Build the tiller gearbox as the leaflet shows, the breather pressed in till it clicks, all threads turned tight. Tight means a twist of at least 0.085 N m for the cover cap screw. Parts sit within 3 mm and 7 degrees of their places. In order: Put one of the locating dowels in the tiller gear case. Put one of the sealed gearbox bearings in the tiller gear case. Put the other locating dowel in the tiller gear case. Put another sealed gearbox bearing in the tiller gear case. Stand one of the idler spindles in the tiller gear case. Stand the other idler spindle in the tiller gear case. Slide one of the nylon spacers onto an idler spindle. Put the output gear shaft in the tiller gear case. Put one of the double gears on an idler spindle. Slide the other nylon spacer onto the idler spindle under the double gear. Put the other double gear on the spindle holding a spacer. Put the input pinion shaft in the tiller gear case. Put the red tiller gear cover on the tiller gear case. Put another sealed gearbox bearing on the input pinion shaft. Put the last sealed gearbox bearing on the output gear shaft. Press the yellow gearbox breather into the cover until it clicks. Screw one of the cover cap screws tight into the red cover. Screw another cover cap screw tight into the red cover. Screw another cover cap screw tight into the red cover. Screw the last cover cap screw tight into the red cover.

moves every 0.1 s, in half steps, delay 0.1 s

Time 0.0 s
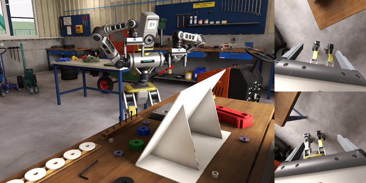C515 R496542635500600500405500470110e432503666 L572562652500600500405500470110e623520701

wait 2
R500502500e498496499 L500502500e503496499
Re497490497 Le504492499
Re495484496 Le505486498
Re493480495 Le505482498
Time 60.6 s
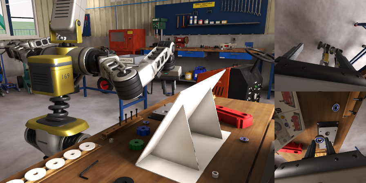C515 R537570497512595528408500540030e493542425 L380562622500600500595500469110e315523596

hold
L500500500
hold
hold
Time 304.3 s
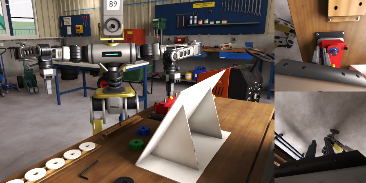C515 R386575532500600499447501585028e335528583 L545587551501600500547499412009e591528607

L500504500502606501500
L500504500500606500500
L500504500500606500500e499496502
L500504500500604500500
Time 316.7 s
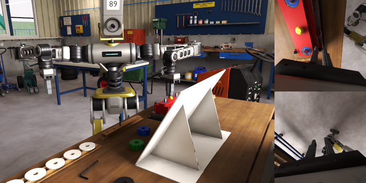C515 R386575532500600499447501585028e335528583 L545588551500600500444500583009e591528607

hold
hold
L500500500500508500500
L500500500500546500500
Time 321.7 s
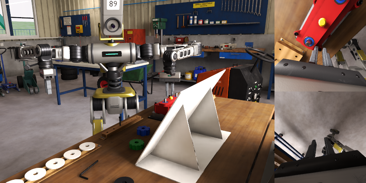C515 R386575532500600499447501585028e335528583 L545588551500600500400500501015e591528607

L500500500500388500500
L501498498500388500500
L500500500500388500500
L500500500500386500500
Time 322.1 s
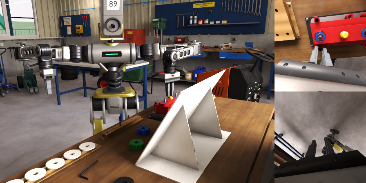C515 R386575532500600499447501585028e335528583 L545588551500600500432500426015e591528606

L500500500500386500500
L500500500500388500500
L500500500500388500500e501494504
L500500500498388499500
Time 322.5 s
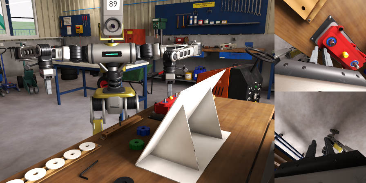C515 R386575532500600499447501585028e335528583 L545588551500600501509501400015e591527606

L500500500498388499500
L499502502500386500500
L500500500500386500500
L500500500500388500500
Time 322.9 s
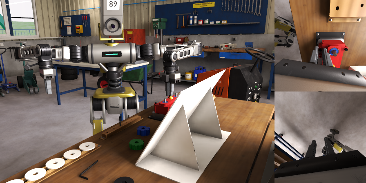C515 R386575532500600499447501585028e335528583 L545588551500600500580500440015e591528606

L500500500500388500500
L500500500500386500500e499494502
L500500500500386500500
L501498498498388499500
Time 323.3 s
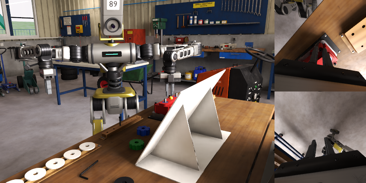C515 R386575531500600499447501585028e335528583 L545588551500600500598500520015e591527606

L500500500500388500500
L500500500500388500500
L500500500500388500500
L500500500500388500500
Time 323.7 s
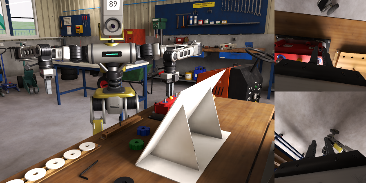C515 R386575532500600499447501585028e335528583 L545588551500600500552500586015e591528607

L500500500500386500500e499494502
L500500500500386500500
L500500500500388500500
L499500502500412500500
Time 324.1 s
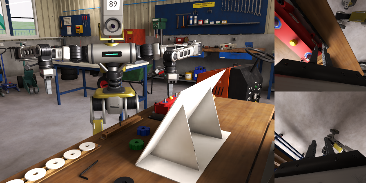C515 R386575532500600500447501585028e335528583 L545588551500600500471500596015e591527607

L500500500500456500500
hold
hold
L500500500500500500485
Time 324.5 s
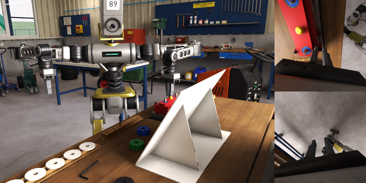C515 R386575532500600499447501585028e335528583 L545588551500600500444500583015e591528607

hold
hold
hold
L500500500500526500500
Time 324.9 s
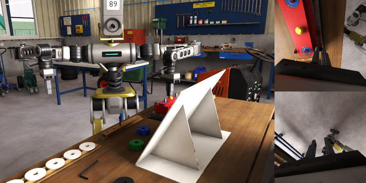C515 R386575532500600499447501585028e335528583 L545588551500600500444500583009e591528607

L500500500500570500500
L500500500500602500500
L500500500500612500500
L500500500500612500500e499496502
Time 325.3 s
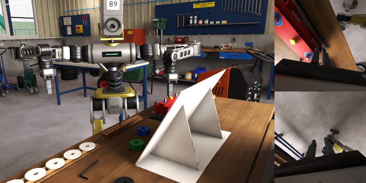C515 R386575532500600499447501585028e335528583 L545588551500600500505500600009e591528607

L500500500500612500500
L500500500500612500500
L500500500500612500500
L500500500501614498500
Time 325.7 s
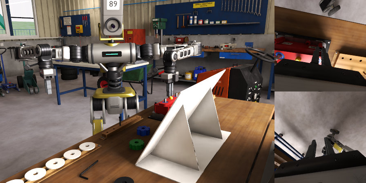C515 R386575532500600499447501585028e335528583 L545588551500600500577500563009e591528607

L500500500501614498500
L500500500500614500500e499496502
L500500500500612500500
L500500500500612500500
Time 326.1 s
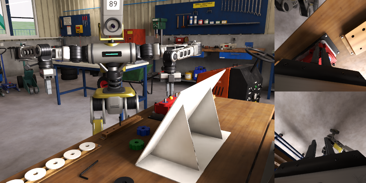C515 R386575532500600499447501585028e335528583 L545588551500600500599500485009e591527606

L500500500500612500500
L500500500500614500500
L500500500500614500500
L500500500500612500500e497494501
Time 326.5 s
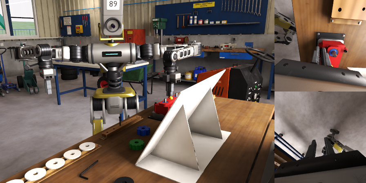C515 R386575532500600499447501585028e335528583 L545588551500600500555500416009e591528607

L500500500500612500500
L500500500500612500500
L500500500500614500500
L500500500501614498500
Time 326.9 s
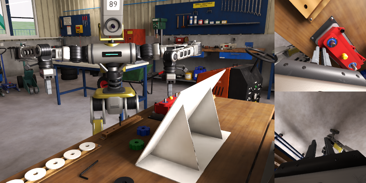C515 R386575532500600499447501585028e335528583 L545588551500600500475500403009e591528607

L500500500501612498500
L500500500500612500500
L500502500502612501500e500496500
L500502500500614500500
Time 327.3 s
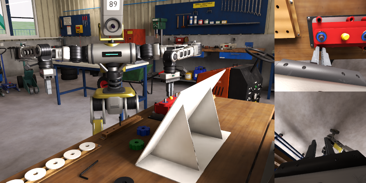C515 R386575532500600499447501585028e335528583 L545588551500600500411500454009e591528607

L500502500500614500500
L500502500500612500500
L500502500501612498500
L500502500501588498500
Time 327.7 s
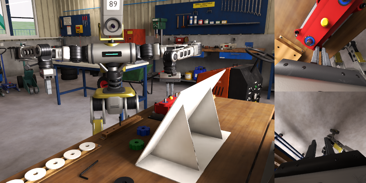C515 R386575532500600499447501585028e335528583 L545588551500600500406500535009e591528607

L500502500500544500500
L500502500500512500500
hold
hold
